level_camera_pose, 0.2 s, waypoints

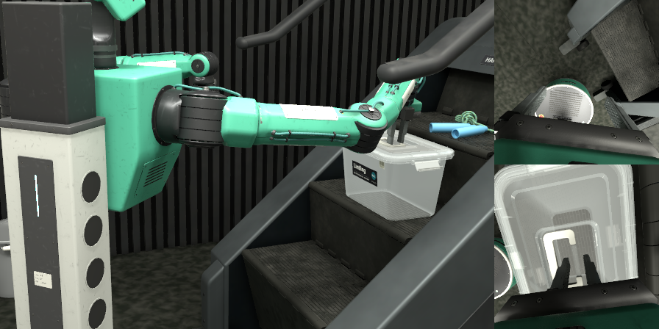R 444 424 1906, -6 98 17, 93 0 36, 26. L -123 417 1900, 0 100 0, 92 0 -39, 110. Camera 841, 0 26 97, 100 -1 0
R611606726494598517593500536026 L469604725500600500592500461110

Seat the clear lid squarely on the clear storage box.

R610601727494598517593500536035
